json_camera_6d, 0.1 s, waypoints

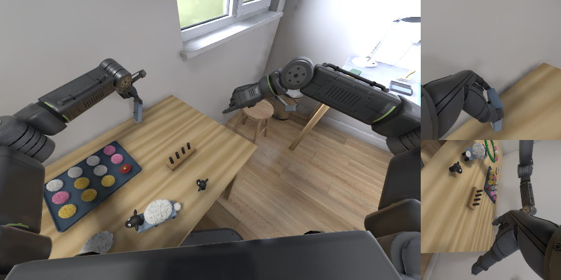R 94 -111 498, -17 11 98, -95 25 -19, 60, tips 13 -11 103, 13 88 104, 5 36 63, -8 33 56, -18 33 50. L -335 -186 645, 14 49 86, 69 57 -44, 27, tips 13 -11 104, 12 -65 105, 5 -37 53, -8 -34 48, -18 -35 44. Base. Camera 517, 0 -61 -79
{"right": {"position": [0.094, -0.111, 0.498], "rotation": [0.263, 0.963, -0.058, -0.949, 0.248, -0.192], "gripper": 0.060, "thumb": [0.013, -0.011, 0.103], "index": [0.013, 0.088, 0.104], "middle": [0.005, 0.036, 0.063], "ring": [-0.008, 0.033, 0.056], "little": [-0.018, 0.033, 0.050]}, "left": {"position": [-0.335, -0.186, 0.645], "rotation": [0.705, -0.659, 0.260, 0.694, 0.569, -0.441], "gripper": 0.027, "thumb": [0.013, -0.011, 0.104], "index": [0.012, -0.065, 0.105], "middle": [0.005, -0.037, 0.053], "ring": [-0.008, -0.034, 0.048], "little": [-0.018, -0.035, 0.044]}, "base": [0.000, 0.000, 0.000]}

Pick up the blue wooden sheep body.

{"right": {"position": [0.095, -0.111, 0.498], "rotation": [0.263, 0.963, -0.057, -0.950, 0.248, -0.192], "gripper": 0.060, "thumb": [0.013, -0.010, 0.103], "index": [0.014, 0.089, 0.104], "middle": [0.005, 0.036, 0.063], "ring": [-0.009, 0.033, 0.057], "little": [-0.017, 0.032, 0.050]}, "left": {"position": [-0.279, -0.168, 0.613], "rotation": [0.744, -0.667, 0.028, 0.569, 0.612, -0.549], "gripper": 0.012, "thumb": [0.014, -0.021, 0.103], "index": [0.013, -0.056, 0.104], "middle": [0.005, -0.037, 0.052], "ring": [-0.008, -0.035, 0.048], "little": [-0.018, -0.036, 0.043]}, "base": [0.000, 0.001, -0.001]}
